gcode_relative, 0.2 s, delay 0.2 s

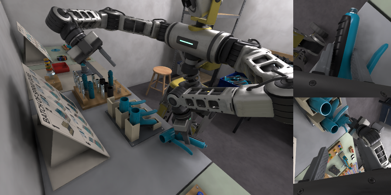R 475 -48 275, -48 54 -69, -81 2 58, 53. L 251 226 30, -26 30 -92, 89 45 -10, 31. Base. Camera 672 426 497, -54 -63 -56, -80 60 8

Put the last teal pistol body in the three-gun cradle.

T2 G91 G1 X29.0 Y-23.4 Z38.0 A3.0 B-8.9 C-5.0 S17.7
